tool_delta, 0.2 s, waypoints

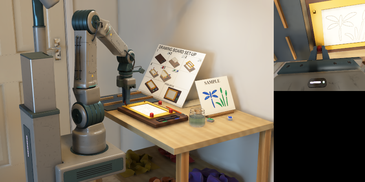R -59 577 2004, 0 100 0, 52 0 -85, 16. Base. Camera 631, 0 25 97, 100 1 0

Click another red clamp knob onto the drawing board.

R500500504500500500484 B500500500
